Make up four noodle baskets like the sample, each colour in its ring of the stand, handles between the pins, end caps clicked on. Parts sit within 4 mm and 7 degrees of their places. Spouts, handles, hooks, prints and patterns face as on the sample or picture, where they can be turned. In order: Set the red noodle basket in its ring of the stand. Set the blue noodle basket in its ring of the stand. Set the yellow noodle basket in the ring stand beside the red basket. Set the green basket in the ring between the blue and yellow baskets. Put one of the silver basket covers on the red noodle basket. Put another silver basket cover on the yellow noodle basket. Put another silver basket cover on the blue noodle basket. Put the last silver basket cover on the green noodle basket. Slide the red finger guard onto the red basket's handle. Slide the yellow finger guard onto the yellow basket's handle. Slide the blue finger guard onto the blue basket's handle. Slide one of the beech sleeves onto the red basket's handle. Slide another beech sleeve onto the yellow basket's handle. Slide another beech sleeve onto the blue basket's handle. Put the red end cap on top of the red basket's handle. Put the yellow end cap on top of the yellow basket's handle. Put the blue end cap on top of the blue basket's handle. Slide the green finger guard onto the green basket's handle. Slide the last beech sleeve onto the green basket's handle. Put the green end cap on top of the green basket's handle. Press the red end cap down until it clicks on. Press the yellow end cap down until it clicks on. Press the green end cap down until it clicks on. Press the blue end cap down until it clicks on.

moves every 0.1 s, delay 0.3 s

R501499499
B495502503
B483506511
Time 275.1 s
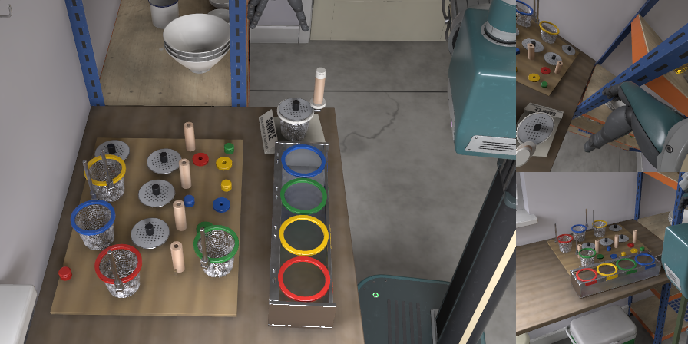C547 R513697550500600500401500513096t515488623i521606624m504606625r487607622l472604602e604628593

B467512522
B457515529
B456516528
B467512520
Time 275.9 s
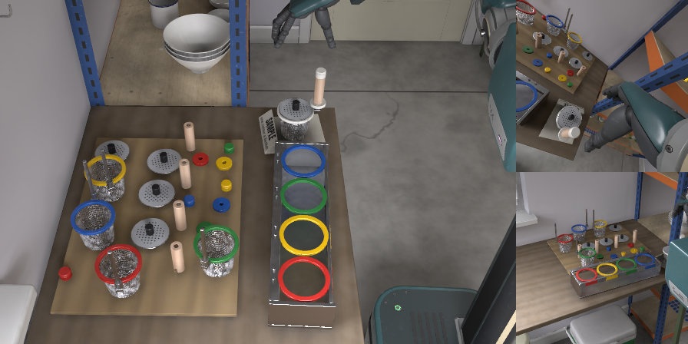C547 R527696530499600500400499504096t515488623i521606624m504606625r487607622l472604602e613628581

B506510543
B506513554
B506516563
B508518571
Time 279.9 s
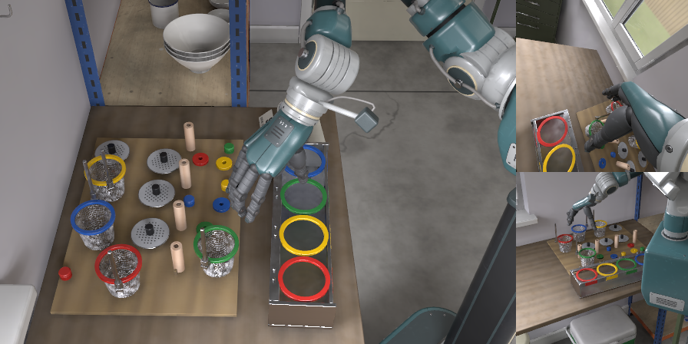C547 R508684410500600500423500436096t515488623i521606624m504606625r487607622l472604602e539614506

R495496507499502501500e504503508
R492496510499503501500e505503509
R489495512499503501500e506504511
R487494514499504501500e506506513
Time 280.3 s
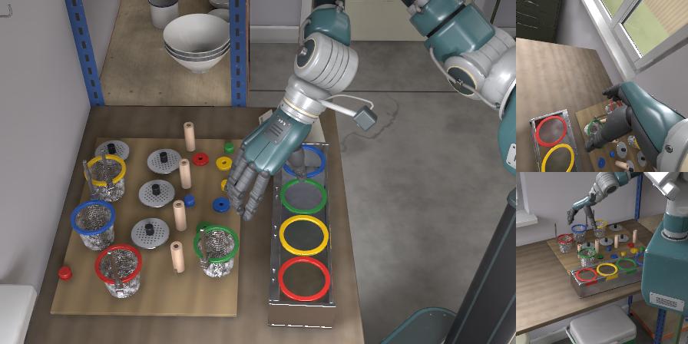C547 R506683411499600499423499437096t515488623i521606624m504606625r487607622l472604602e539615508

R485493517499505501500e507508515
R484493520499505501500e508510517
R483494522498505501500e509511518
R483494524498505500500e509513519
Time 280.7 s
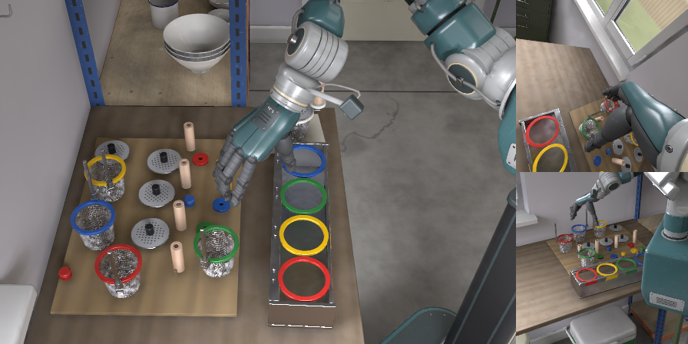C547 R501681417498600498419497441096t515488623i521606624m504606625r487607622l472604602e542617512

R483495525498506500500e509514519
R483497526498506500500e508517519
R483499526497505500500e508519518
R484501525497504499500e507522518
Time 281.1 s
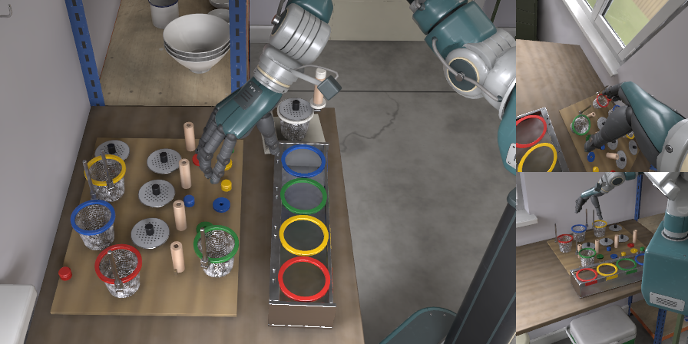C547 R493679427498600495415495447096t515488623i521606624m504606625r487607622l472604602e546621520

R485503524496504498500e506524516
R486505522496503498500e505525515
R487507520496502498500e503526512
R489510516497501497500e501528511
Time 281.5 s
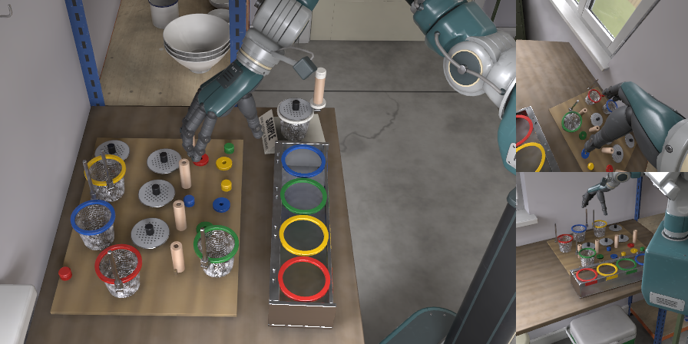C547 R487679436499600491412494452096t515488623i521606624m504606625r487607622l472604602e548627525

R490512512497500497500e498528507
R491513508497498497500e497526505
R492513503497497497500e495525502
R493514499497496497500e493523499
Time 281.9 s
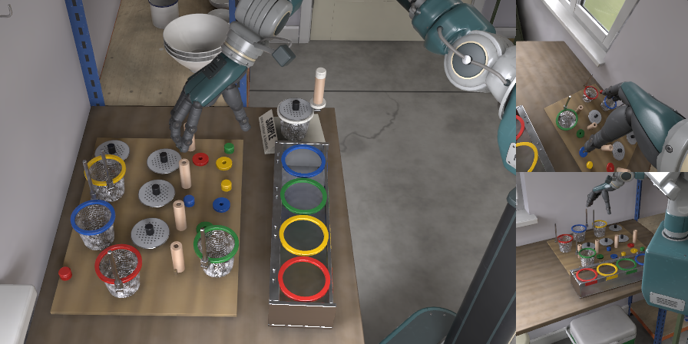C547 R481683444503599485411496455096t515488623i521606624m504606625r487607622l472604602e549640531

R494514495497495498500e491523497
R495513491498494498500e489522495
R495511487499493499500e486519492
R495510485500492499500e486515490
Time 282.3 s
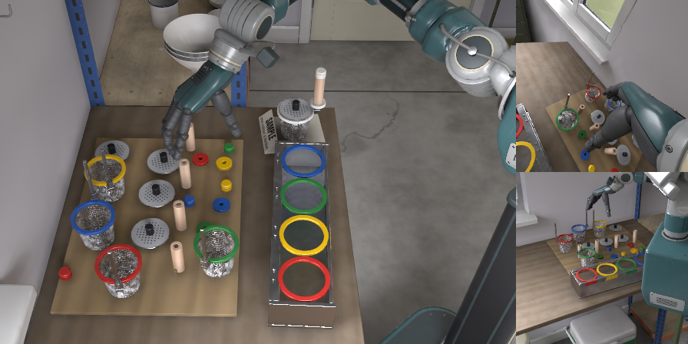C547 R478689445508598481413497450096t515488623i521606624m504606625r487607622l472604602e546650531

R496507484500492500500e486511489
R497505483500492501500e486509488
R497504482501491501500e486507487
R497502482502491502500e485506486
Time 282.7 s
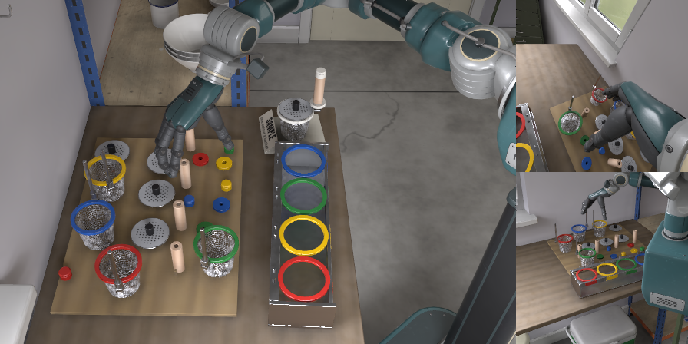C547 R475693440511597481418498443096t515488623i521606624m504606625r487607622l472604602e542656528

R496499482502491503500
R496498484503492503500
R496496485503492503500
R496494487504493504500
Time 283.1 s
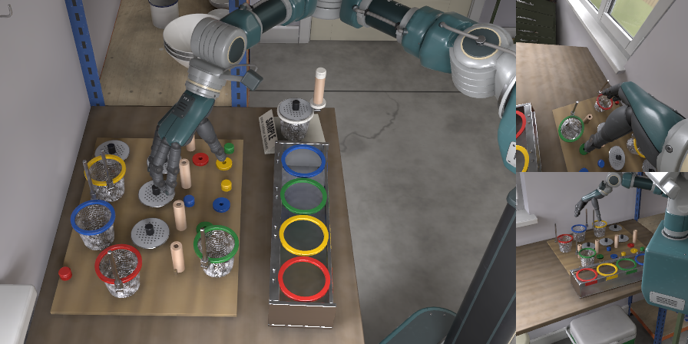C547 R473695432512598485427498432096t515488623i521606624m504606625r487607622l472604602e535660521

R496493489504493504500
R496492491504494504500
R497492492503494504500
R497492493503495504500
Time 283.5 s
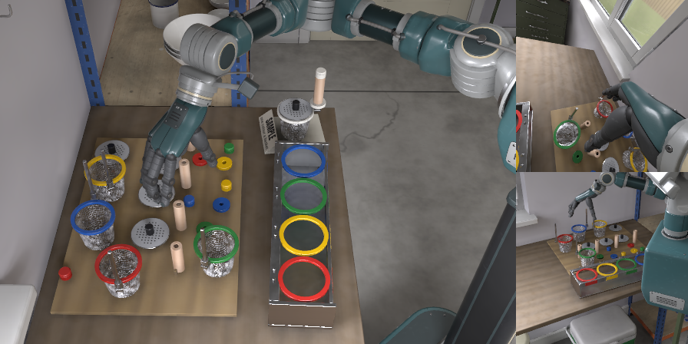C547 R470693427509599491434499424096t515488623i521606624m504606625r487607622l472604602e530662515

R497492495503496504500
R497493496503497503500
R497493498503497503500
R498494499503498503500
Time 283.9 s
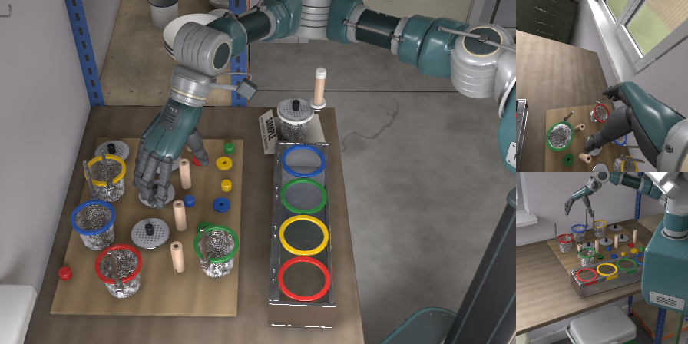C547 R468691424504600496440499420096t515488623i521606624m504606625r487607622l472604602e527663510

R499495499
R500496499501499501500
hold
hold
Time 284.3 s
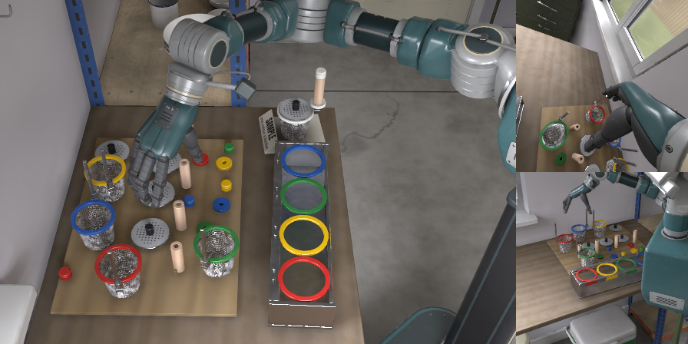C547 R467689424501600500443500418096t515488623i521606624m504606625r487607622l472604602e525663508

R502499500500500501500e501486505
Re503473506
hold
hold
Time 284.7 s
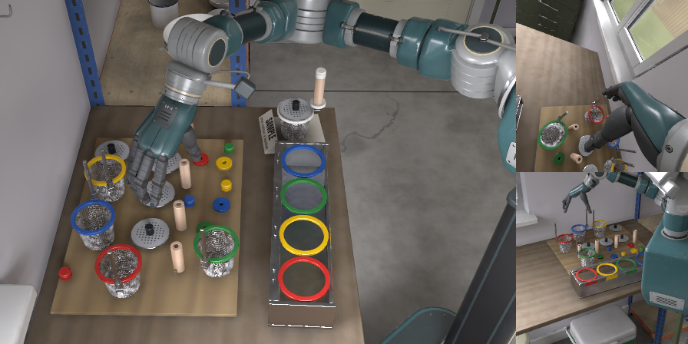C547 R466689424501600500443501418096t515488623i521606624m504606625r487607622l472604602e525662508

hold
Rr500498500
Ri501500500m501500500r500475500l501490505
Ri502500500m502500500r501445484l504460505
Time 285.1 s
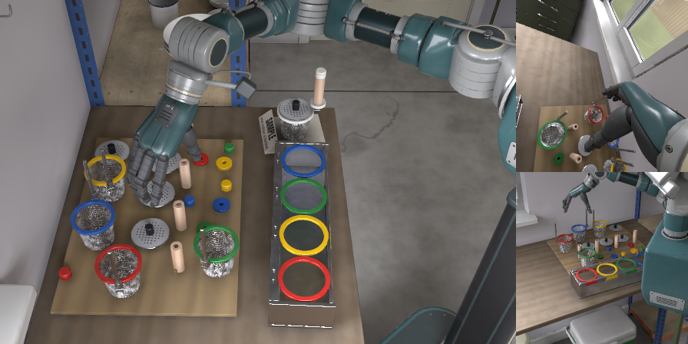C547 R466688424500600500443500418096t515488623i521606624m504606625r487607622l472604602e526660509

Ri502500500r502442458l507438483
Rr502464448l506450456
Rr501489463l503478457
Rr501499485l500499478
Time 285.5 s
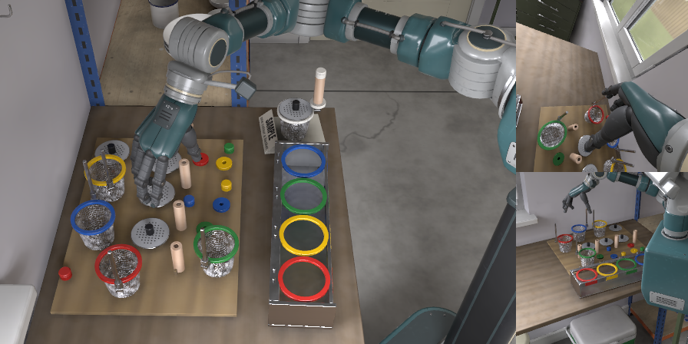C547 R466688424500600500443500418096t515488623i523605624m506606625r488551603l476560605e526660509

Rl500500494
R499500499i500498501r500500499l500500496
R492505497t500505501i500496501m500497500r500500499
R482512495500499500500t500502501i500499501m500498500
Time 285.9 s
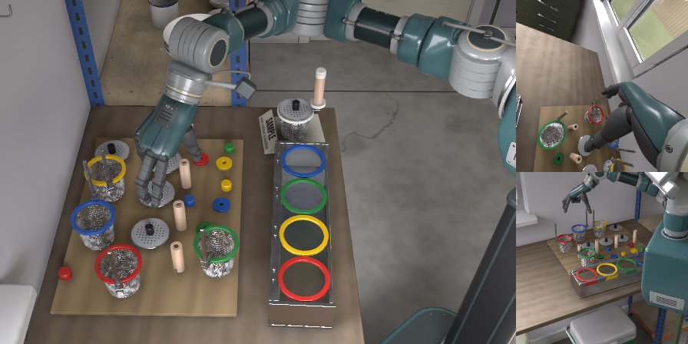C547 R466688424500600500443500418096t515488623i523606624m506606625r490540567l478539563e526660509

R470519492t500507502i500498501m500495500r500500499l501501498
R462524490500499500500t500499500i501501500m501500500r500501500l501500499
R458527489500499500500r500500501
R458527489r500500501
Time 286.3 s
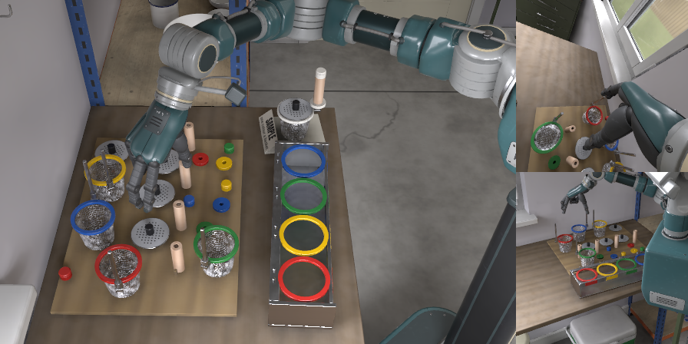C547 R459693422500600500444500417096t515491624i523603625m506603625r490540566l479539560e523662504

R463523490499499501500
R470519492
R481512495500499501500
R490506497
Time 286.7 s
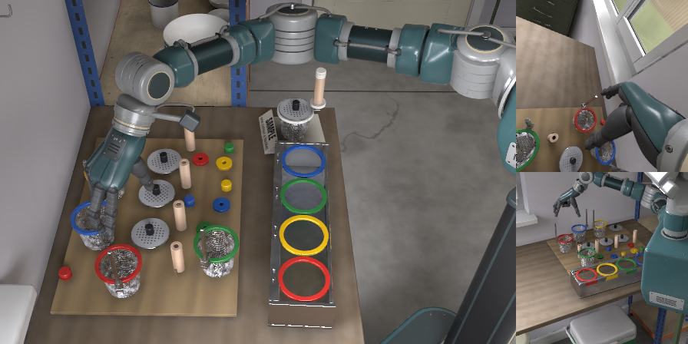C547 R442704418501600500445501416096t515490624i524603625m507604625r490540566l479539559e517666490

R497501499
hold
hold
hold
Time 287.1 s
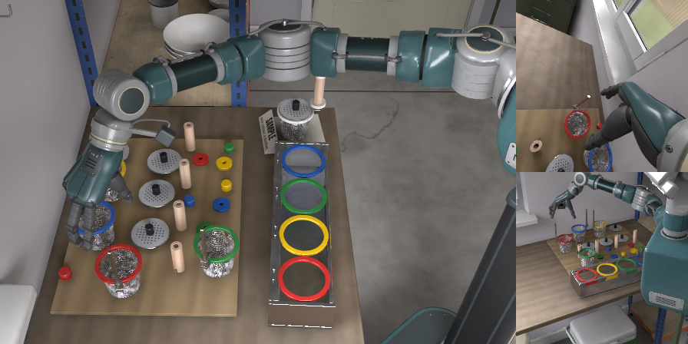C547 R436708417501600500446501416096t515490624i524603625m507604625r490540566l479539559e515667484

hold
hold
hold
R503498500
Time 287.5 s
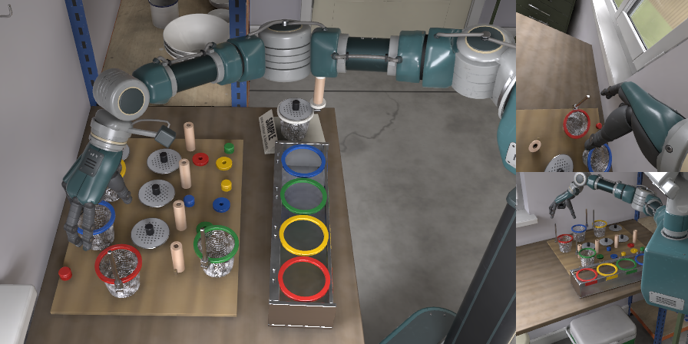C547 R436708417500600500446500416096t515490624i524603625m507604625r490540566l479539559e515667483

hold
R503498500
hold
hold
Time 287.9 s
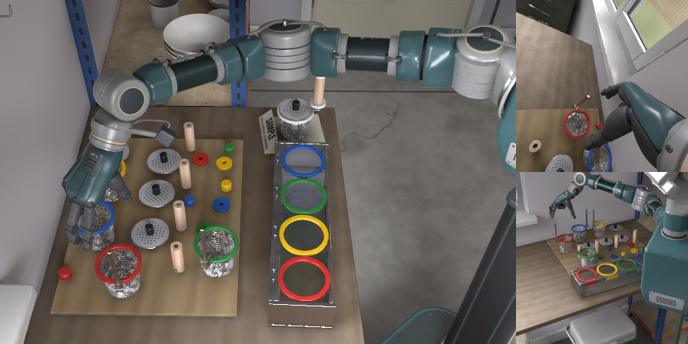C547 R436707417500600500446500416096t515490624i524603625m507604625r490540566l479539559e515667484

hold
R503508500
R503519501500501501500
R503533501e501511501
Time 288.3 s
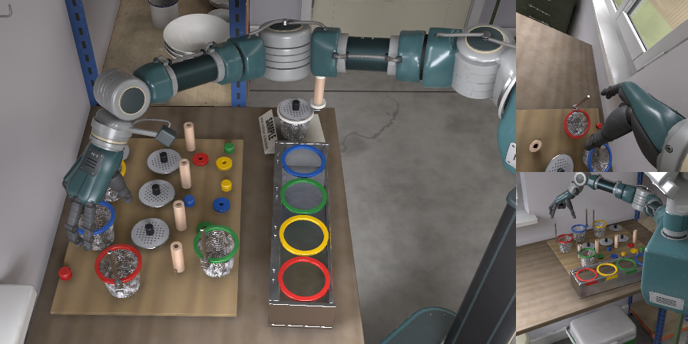C547 R436707417500600500446500416096t515490624i524603625m507604625r490540566l479539559e515667484

R502541500e502512499
R502546499
R502546499
R502541500
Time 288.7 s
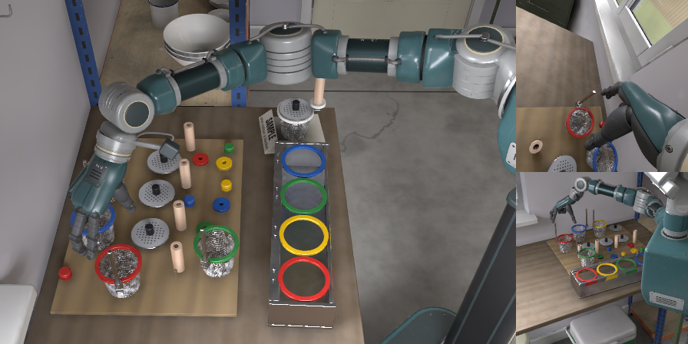C547 R437719417500600500445500416096t515490624i524603625m507604625r490540566l479539559e516670485

R502534500
R502522499
R502513500
R502504500
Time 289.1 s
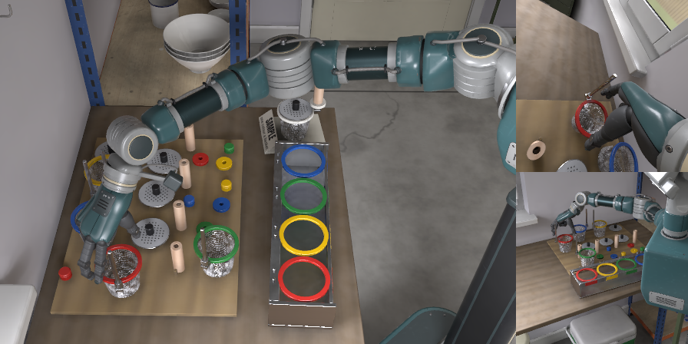C547 R437736417500600500445500416096t515490624i524603625m507604625r490540566l479539559e517677483

hold
hold
hold
hold
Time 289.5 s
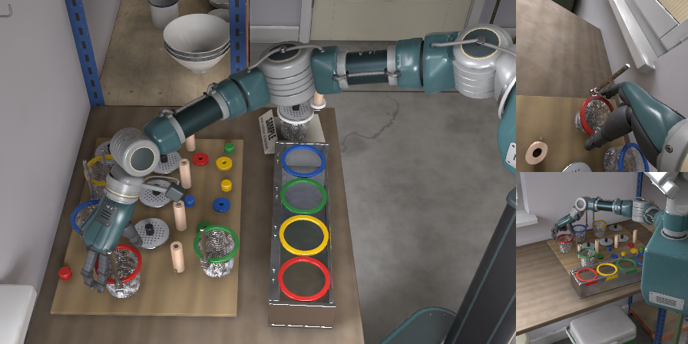C547 R437740417500600500445500416096t515490624i524603625m507604625r490540566l479539559e517679482

Rt500507501i500495500m500495500
Rt500513501i500490500m500489500
Rt500512500i500491500m500488500
Rt500506500i500498499m500495500
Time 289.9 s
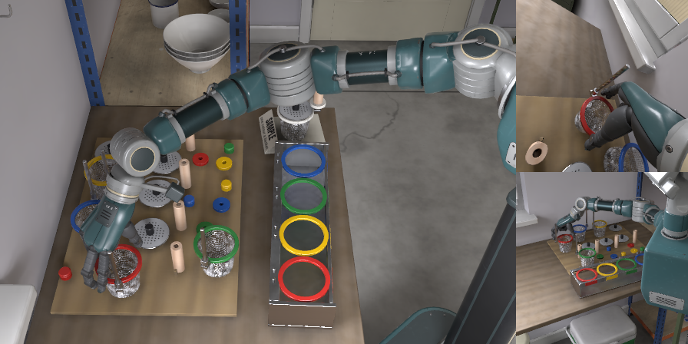C547 R437739417500600500445500416096t515490624i524603625m507604625r490540566l479539559e517679482

Rt500506501i499504500m500499500r500500499l500501499
Rt500515502i499499502m499495500r500500497l500500498
Rt500521502i499494502m499491500l501500497
Rm500489500r500500497l501500497
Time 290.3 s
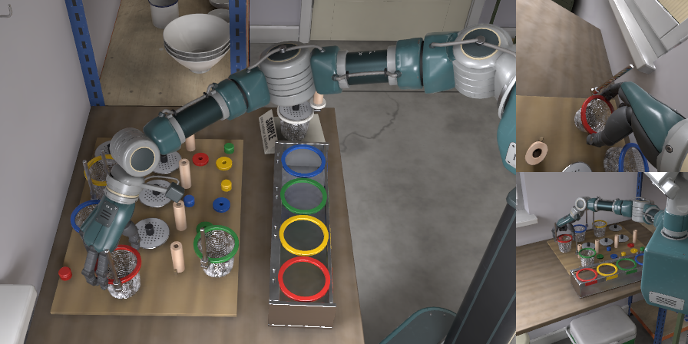C547 R437740417500600500445500416083t515499624i524597626m507596625r490540566l479539559e517679482

R502493500t500519500i500490502m500486500r500500497
R503481499500501500500i500491501r500500497l500500498
R509468492500505500500r500500497l500500498
R518460482500510500500t501521500m501488500r500500497l500500498
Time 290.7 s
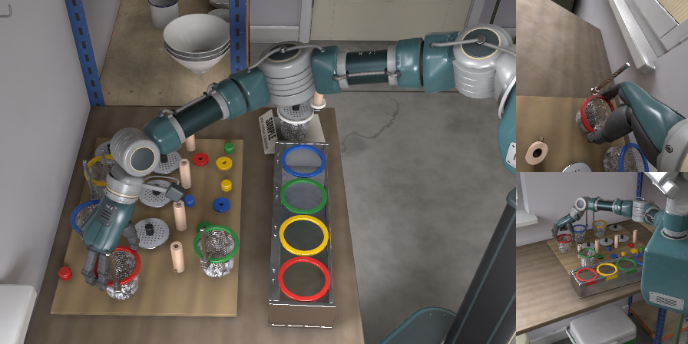C547 R437739417500600500445500416081t515502626i523598627m506597625r490540563l479539556e517679482

R528458474500516500500
R535461471501521500500i499493501r500501498l500501498
R542467472501525499500
R547472476500528499500e498486501
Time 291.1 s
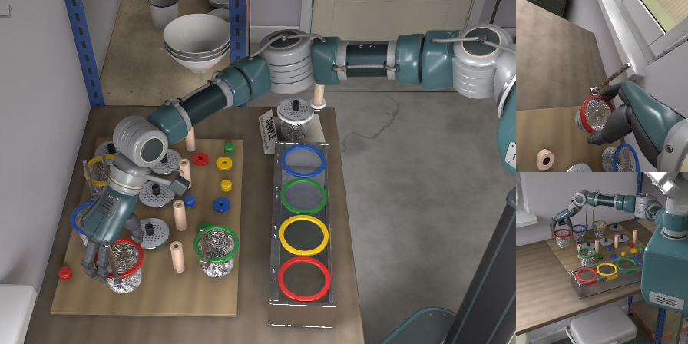C547 R442725411500600500435500424080t515501625i524596626m506596626r490540559l479539553e517673487

R550477483500530499500t500520500m500488499r499501499l500501499e499489501
R551480491500531500500
R552484497500532500500
R553488503500532500500r500501499l500501499
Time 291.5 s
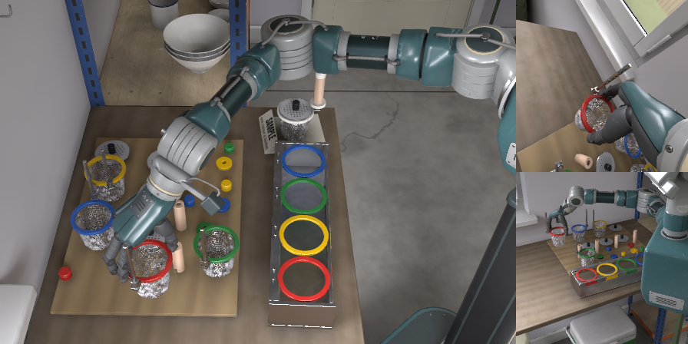C547 R457715402500600501415500448080t515501625i524597626m507596626r491541558l479540552e517669488

R554491507500531499500
R555494510500531499500
R555497512500531499500
R555500513501531498500e496501480
